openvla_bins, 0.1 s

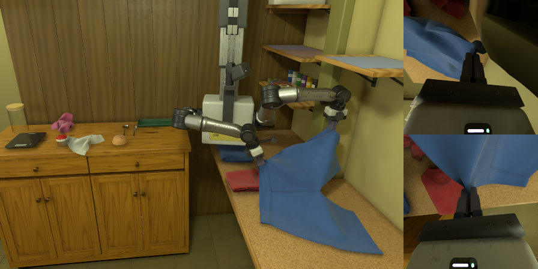R 287 136 1460, 40 82 41, 13 39 -91, 5. L 656 -40 1498, -3 87 49, 99 -4 13, 2. Base. Camera 891, 2 -92 -39

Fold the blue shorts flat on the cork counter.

128 128 128 128 128 128 3 128 128 128 128 128 128 6 128 128 128
